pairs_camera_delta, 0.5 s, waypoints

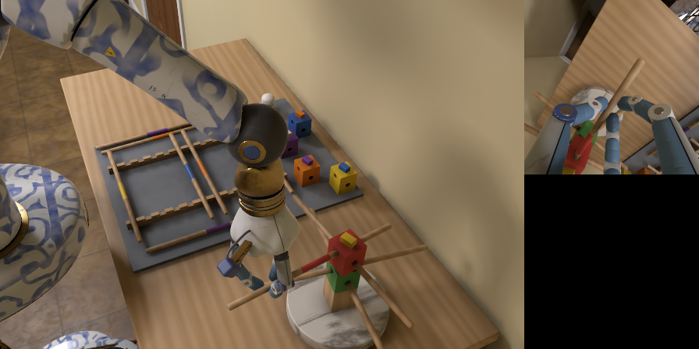R 11 157 747, 7 80 59, -51 -48 71, 15, tips 0 -14 148, 14 9 147, -13 9 147. Base. Camera 807, 0 -73 -68

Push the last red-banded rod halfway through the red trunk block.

position x=+47 y=-19 z=+21 rotation rx=+0.0 ry=+0.1 rz=-0.1 grip=-3 thumb thumb_x=+0 thumb_y=+3 thumb_z=-1 index index_x=+0 index_y=-1 index_z=+0 middle middle_x=+0 middle_y=-1 middle_z=+0 | base forward=+0 left=+0 turn_left=+0.0
